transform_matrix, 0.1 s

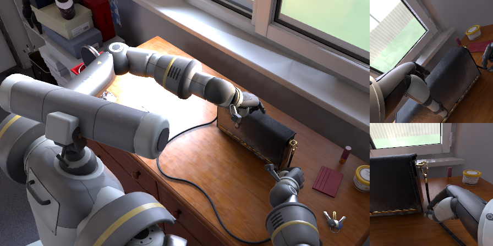R 725 -188 36, 28 65 -71, 93 -36 3, 0, tips 13 31 104, 14 48 106, 5 37 63, -8 34 56, -18 33 50. L 737 -37 159, 13 -3 -99, -96 25 -14, 61, tips 13 11 103, 13 -89 104, 5 -37 63, -8 -34 56, -18 -32 50. Camera 71 -494 994, 44 52 -73, 73 -68 -4
right matrix: 0.232 0.932 0.277 0.725 0.668 -0.360 0.651 -0.188 0.707 0.034 -0.706 0.036; gripper: 0.000; thumb: 0.013 0.031 0.104; index: 0.014 0.048 0.106; middle: 0.005 0.037 0.063; ring: -0.008 0.034 0.056; little: -0.018 0.033 0.050
left matrix: -0.250 -0.959 0.135 0.737 -0.968 0.248 -0.034 -0.037 -0.001 -0.139 -0.990 0.159; gripper: 0.061; thumb: 0.013 0.011 0.103; index: 0.013 -0.089 0.104; middle: 0.005 -0.037 0.063; ring: -0.008 -0.034 0.056; little: -0.018 -0.032 0.050

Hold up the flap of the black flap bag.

right matrix: 0.231 0.932 0.278 0.747 0.668 -0.360 0.651 -0.186 0.707 0.035 -0.706 0.029; index: 0.013 0.048 0.106; ring: -0.009 0.034 0.056
left matrix: -0.250 -0.959 0.136 0.738 -0.968 0.248 -0.034 -0.036 -0.001 -0.140 -0.990 0.148; thumb: 0.013 0.010 0.103; middle: 0.005 -0.036 0.063; ring: -0.009 -0.034 0.056
